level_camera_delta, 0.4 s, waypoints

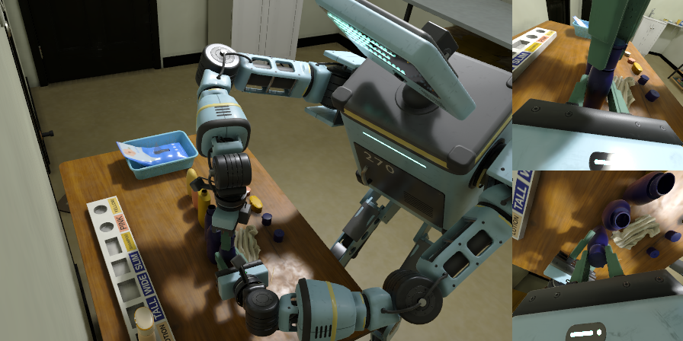R -8 764 692, 0 100 1, 24 -1 97, 28. L -9 824 693, -38 24 89, 92 0 39, 35. Base. Camera 1598, 5 62 78, 100 -7 0

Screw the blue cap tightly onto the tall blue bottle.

R501501499500585499472 L499500501500500500466 B500500500
